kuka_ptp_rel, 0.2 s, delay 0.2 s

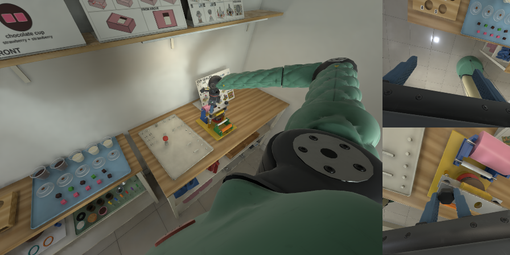R joints 81 82 -102 104 -97 70 166, 627 -627 208, 0 0 -100, 60 -80 0, 29. L joints -8 109 13 104 109 -89 18, 625 634 594, 0 0 -100, 0 -100 0, 110. Torso joints 852. Base. Head -38 47. Camera 122 -49 831, 54 -42 -73, -61 -79 0

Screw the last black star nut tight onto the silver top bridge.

R: PTP_REL {A1 -0.04, A2 0.04, A3 0.05, A4 0.06, A5 -0.04, A6 0.01, A7 0.02}
R: GRIP(43.6)
L: PTP_REL {A1 0.08, A2 -0.04, A3 -0.03, A4 0.04, A5 -0.03, A6 -0.04, A7 0.02}
